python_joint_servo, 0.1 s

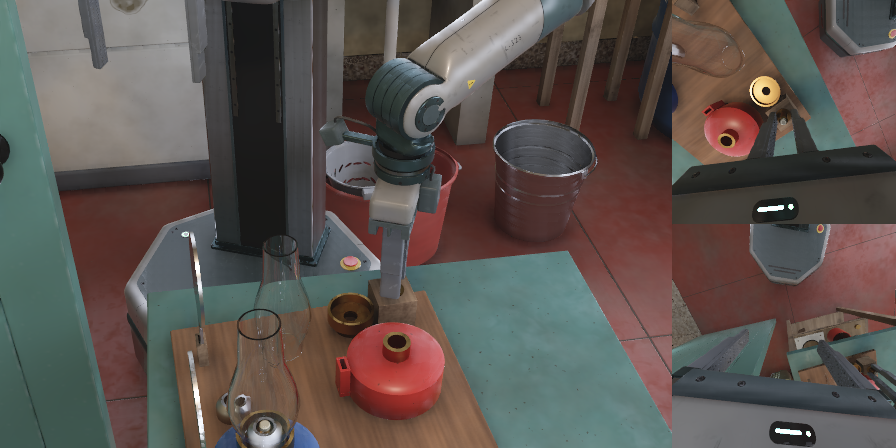R joints 99 12 -80 112 -78 98 -79, 461 35 1036, 0 0 -100, 0 100 0, 128. L joints 106 56 -122 99 96 -70 130, 600 400 861, 0 0 -100, -100 0 0, 27. Torso joints 659. Camera 1416 516 1604, -76 -18 -63, -24 97 2
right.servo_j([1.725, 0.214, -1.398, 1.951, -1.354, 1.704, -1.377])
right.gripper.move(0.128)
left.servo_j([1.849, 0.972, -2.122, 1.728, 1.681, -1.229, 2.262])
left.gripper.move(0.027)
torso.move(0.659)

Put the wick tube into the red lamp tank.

left.servo_j([1.850, 0.973, -2.122, 1.726, 1.682, -1.231, 2.260])
left.gripper.move(0.008)
